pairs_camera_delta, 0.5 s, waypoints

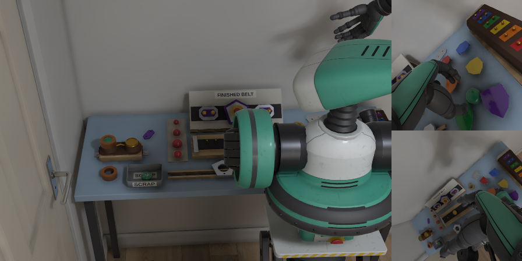R 418 -312 1447, -91 27 30, 36 21 91, 96, tips 15 -12 123, 21 106 124, 4 106 125, -13 107 122, -28 104 102. L 541 55 1702, -2 77 64, 3 64 -77, 52, tips 15 -13 124, 24 -80 125, 7 -80 126, -10 -40 66, -21 -39 59. Base. Camera 1171, 0 -78 -63

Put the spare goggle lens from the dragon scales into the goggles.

R: position x=-1 y=+0 z=+0 | L: position x=+5 y=+9 z=+6 rotation rx=-0.2 ry=+0.4 rz=-0.4 grip=+1 thumb thumb_x=+0 thumb_y=+0 thumb_z=+0 index index_x=+0 index_y=+0 index_z=+0 middle middle_x=+0 middle_y=+0 middle_z=+0 ring ring_x=+0 ring_y=+0 ring_z=+0 little little_x=-1 little_y=+0 little_z=-1
